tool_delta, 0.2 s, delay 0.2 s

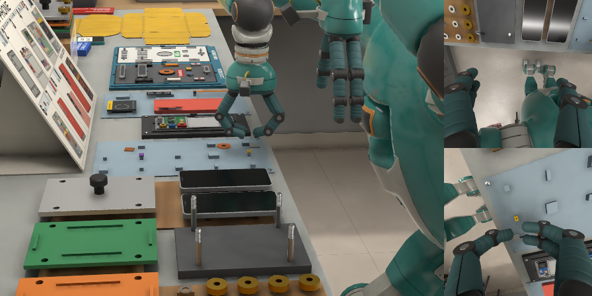R 55 500 1276, 0 100 1, -99 -1 13, 13, tips 0 -16 130, 12 14 130, -12 15 131. L 163 326 1000, 0 100 0, -11 0 99, 126, tips 0 75 145, 12 -74 147, -12 -74 147. Base. Camera 526, 0 38 93, 100 -1 0

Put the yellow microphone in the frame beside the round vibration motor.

R502500501501500499501t500499500i500500500m500500499 L500500500 B500500500
